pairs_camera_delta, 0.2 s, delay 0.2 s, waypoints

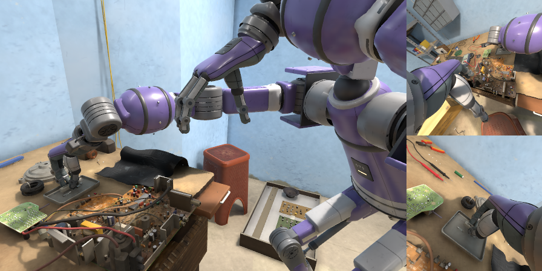R -345 120 606, -11 91 39, -94 -23 26, 6, tips 15 34 124, 21 57 125, 4 55 126, -12 50 121. L 20 -27 415, -2 94 35, 95 -10 30, 96, tips 15 12 123, 21 -106 124, 4 -106 125, -13 -107 122. Camera 353, 2 -94 -35

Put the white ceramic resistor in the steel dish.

R: position x=+0 y=+2 z=+0 rotation rx=-0.1 ry=+0.1 rz=-0.1 grip=+6 thumb thumb_x=+0 thumb_y=-3 thumb_z=+0 index index_x=+0 index_y=+3 index_z=+0 middle middle_x=+0 middle_y=+3 middle_z=+0 ring ring_x=+0 ring_y=+2 ring_z=+0 | L: position x=+0 y=+0 z=+0
